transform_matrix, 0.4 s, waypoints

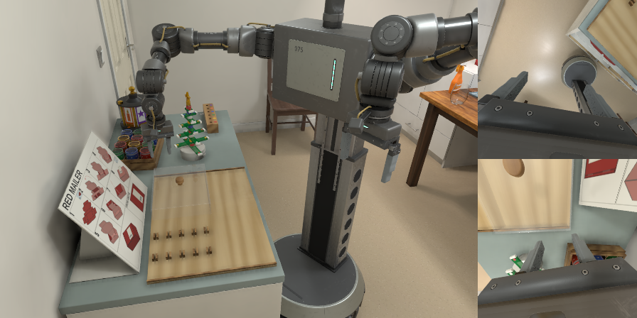R 511 -399 130, -3 -6 -100, 91 -41 0, 55. L 408 351 359, 0 0 -100, -19 -98 0, 110. Base. Camera 1099 647 801, -59 -62 -52, -72 70 -1
right matrix: 0.408 0.913 -0.025 0.511 0.911 -0.409 -0.057 -0.399 -0.062 0.000 -0.998 0.130; gripper: 0.055
left matrix: 0.982 -0.191 -0.002 0.408 -0.191 -0.982 -0.001 0.351 -0.002 0.001 -1.000 0.359; gripper: 0.110
base: 0.000 0.000 0.000

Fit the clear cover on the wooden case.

right matrix: 0.564 0.825 0.001 0.527 0.825 -0.564 -0.001 -0.264 -0.001 0.002 -1.000 0.114
left matrix: 0.982 -0.191 -0.002 0.408 -0.191 -0.982 -0.002 0.351 -0.002 0.002 -1.000 0.358
